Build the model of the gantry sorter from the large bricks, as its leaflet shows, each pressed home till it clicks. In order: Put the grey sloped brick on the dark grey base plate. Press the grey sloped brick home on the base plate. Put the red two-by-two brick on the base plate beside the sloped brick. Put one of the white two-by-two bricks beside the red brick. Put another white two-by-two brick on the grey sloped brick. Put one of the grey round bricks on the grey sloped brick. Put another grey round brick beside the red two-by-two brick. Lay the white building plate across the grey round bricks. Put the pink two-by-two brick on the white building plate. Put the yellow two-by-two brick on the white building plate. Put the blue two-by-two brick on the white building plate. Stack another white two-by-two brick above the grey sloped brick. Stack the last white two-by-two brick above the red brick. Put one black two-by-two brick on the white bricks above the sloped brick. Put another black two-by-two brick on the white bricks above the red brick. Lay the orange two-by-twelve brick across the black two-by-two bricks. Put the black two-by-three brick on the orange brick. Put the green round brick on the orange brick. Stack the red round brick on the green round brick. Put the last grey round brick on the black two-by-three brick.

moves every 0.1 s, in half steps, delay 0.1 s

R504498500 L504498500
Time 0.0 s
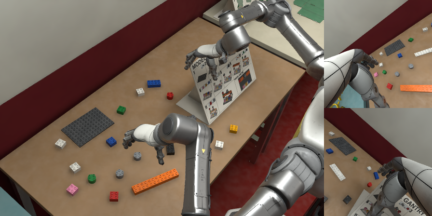C547 R558754537500600500417500555104t509490633i525612635m507613635r489613631e633714591 L508750435500600500583500445104t509510633i525388635m507387635r489387631e548740344

R503496501 L504494500
R503488501e498492501 L504486500e497490503
R504476500e498480501 L502476499e499480503
R504466500e500470500 L504466499e499470503
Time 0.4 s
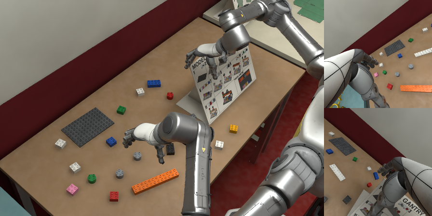C547 R558751537500600500417500555104t509490633i525612635m507613635r489613631e633712591 L507747435500600500583500445104t509510633i525388635m507387635r489387631e548737344

R504458500e499464498 L504458500e497462503
R504450500e499458498 L504448500e495454504
R503450501e497458499 L503450501e497454503
R503454501e497460499 L504454499e497458503
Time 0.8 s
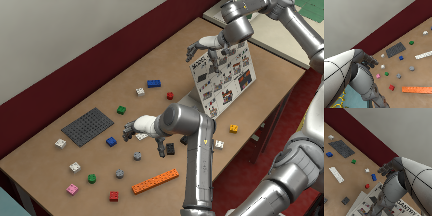C547 R558743537500600500417500555104t509490633i525612635m507613635r489613631e633705591 L508738435500600500583500445104t509510633i525388635m507387635r489387631e548730344

R504460499e498462501 L504460499e499462503
R504458500e498460501 L504456500e497460503
R503456501e498458501 L503454501e497456503
R503456501e498458501 L504454500e499456503
